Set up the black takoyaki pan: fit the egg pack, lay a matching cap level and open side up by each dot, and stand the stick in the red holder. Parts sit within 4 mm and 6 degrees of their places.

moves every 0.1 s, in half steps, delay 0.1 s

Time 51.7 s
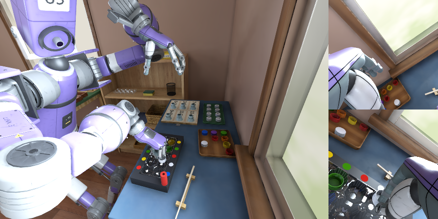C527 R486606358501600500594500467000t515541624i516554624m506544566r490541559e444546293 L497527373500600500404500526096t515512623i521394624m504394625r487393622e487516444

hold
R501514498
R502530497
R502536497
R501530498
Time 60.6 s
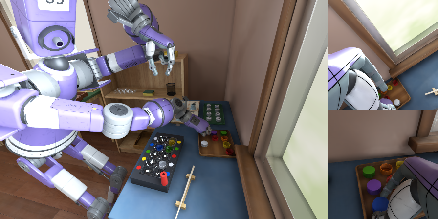C527 R545617407535586536571500430014t515527624i516567626m507544568r490540560e456560356 L497527373500600500404500526014t515476625i516437626m506457574r490460566e487516444

Lt500497499i501507499m500500499r500500499
Lt500500499i500501500m500499500r500500499
Lt500498500i500499500r499500500
R498492499 L502502501497500501500t500496500r500500501
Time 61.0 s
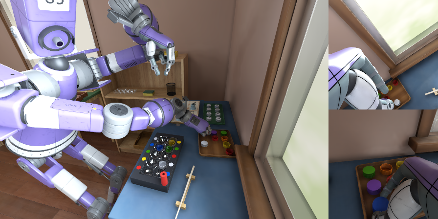C527 R545617407535586536571500430014t515527624i516567626m507544566r490541559e456560356 L497527373500600500404500526006t515470624i516442626m506456574r490460565e487516444

R498470499 L505512507490498506500e497506526
R495446493503502502500e516476465 L512524516479496509500m500501500e493512556
R487432483516506505500e516474436 L519536523466494515500e486526584
R477428468531512506500e513484410 L524546530458492520500e479550596
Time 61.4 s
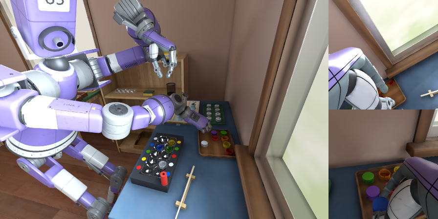C527 R544609406535586537570502429014t515527624i516567626m507544566r490541559e458558352 L499530375496599490403499525003t515466624i516440626m506456575r490460566e486518449

R469438454544518507500e504494394 L526552531456492521500e474570593
R462444446552524509500e491504388 L524554530453492521500e468584588
R500500500500500500500 L500500500500500500500
hold
